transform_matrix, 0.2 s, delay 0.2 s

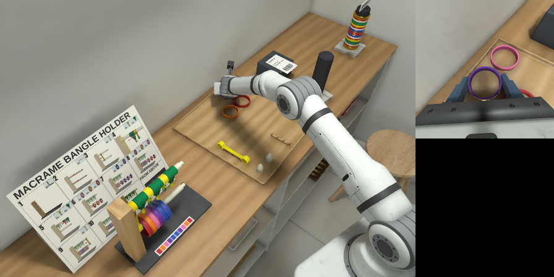R 897 -135 29, 60 -39 -70, -54 -84 0, 67. Base. Camera 15 547 1015, 54 -36 -76, -56 -83 0
matrix: 0.593 -0.542 0.596 0.897 -0.380 -0.840 -0.386 -0.135 0.710 0.003 -0.704 0.029; gripper: 0.067
base: 0.000 0.000 0.000

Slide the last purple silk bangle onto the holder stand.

matrix: 0.593 -0.542 0.595 0.896 -0.380 -0.840 -0.387 -0.134 0.710 0.003 -0.704 0.056; gripper: 0.057
